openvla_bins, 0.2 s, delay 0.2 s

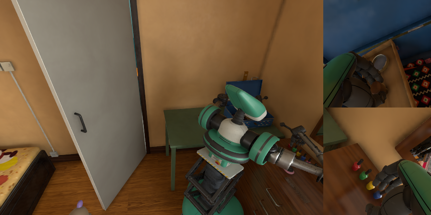R 985 269 1223, 8 82 57, 87 -34 36, 35, tips 15 21 124, 21 71 125, 4 72 125, -13 72 121, -28 74 110. L 886 24 1663, 17 79 58, 29 53 -80, 17, tips 14 -31 124, 21 -61 125, 3 -65 125, -12 -58 122, -28 -60 109. Base. Camera 1080, -3 -84 -54

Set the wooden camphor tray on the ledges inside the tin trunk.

128 128 128 128 128 128 95 128 128 128 128 128 128 128 128 128 128 128 128 128 128 128 130 131 130 126 122 138 4 128 128 128 128 128 128 128 128 128 128 128 128 128 128 128 128 128 128
